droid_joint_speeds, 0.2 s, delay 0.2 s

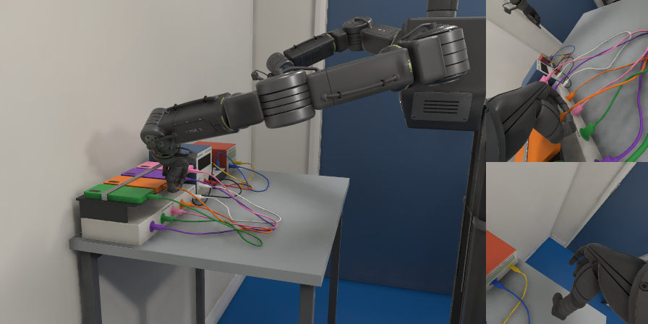R joints 114 57 -130 102 73 -81 140, 526 -374 1012, 17 17 -97, -1 -99 -17, 38, tips 13 5 96, 13 74 97, 5 37 63, -8 34 56, -18 33 50. L joints 74 32 -89 49 125 -60 -93, 631 190 913, 17 -4 -98, 1 100 -4, 0, tips 15 -31 90, 16 -44 91, 6 -37 58, -8 -34 52, -17 -33 47. Torso joints 783. Base. Camera 178 1184 1255, 27 -93 -24, -96 -28 1

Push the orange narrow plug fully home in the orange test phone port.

[0.00, -0.01, 0.00, -0.01, 0.00, 0.00, 0.00, 0.53, 0.000, 0.000, 0.000, 0.000, 0.000, 0.000, 0.000, 0.000, 0.000, 0.000, 0.000, 0.000, 0.000, 0.000, 0.000, 0.00, -0.01, 0.00, -0.02, 0.00, -0.01, 0.00, 1.00, 0.000, 0.000, 0.000, 0.000, 0.000, 0.000, 0.000, 0.000, 0.000, 0.000, 0.000, -0.010, 0.000, -0.003, -0.005, 0.000, 0.000, 0.000, 0.00]
